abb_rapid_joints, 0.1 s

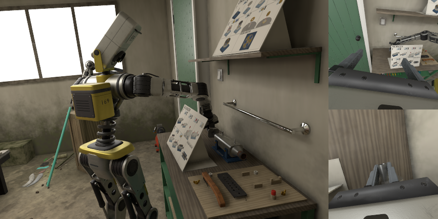R joints 76 39 -111 57 -93 34 -19, 618 -327 60, 44 4 -90, 64 -71 29, 23. L joints 36 52 18 117 -73 86 -22, 403 256 519, 51 -80 -30, -86 -49 -14, 110. Torso joints 465. Base. Camera -710 -820 552, 82 53 -21, 53 -84 -9
T_ROB_R: MoveAbsJ [76.2,38.7,-111.4,57.2,-93.5,33.9,-18.7], vmax, fine, tool0;
T_ROB_R: g_MoveTo 22.9;
T_ROB_L: MoveAbsJ [35.7,51.9,18.3,116.8,-72.9,85.6,-22.4], vmax, fine, tool0;
T_ROB_L: g_MoveTo 110.0;
Set_torso [465.4];
Set_base [0.0,0.0,0.0];

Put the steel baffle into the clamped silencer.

T_ROB_R: MoveAbsJ [76.6,39.4,-111.7,58.3,-94.1,34.0,-17.9], vmax, fine, tool0;
T_ROB_R: g_MoveTo 1.5;
T_ROB_L: MoveAbsJ [35.7,51.9,18.4,116.8,-72.8,85.6,-22.4], vmax, fine, tool0;
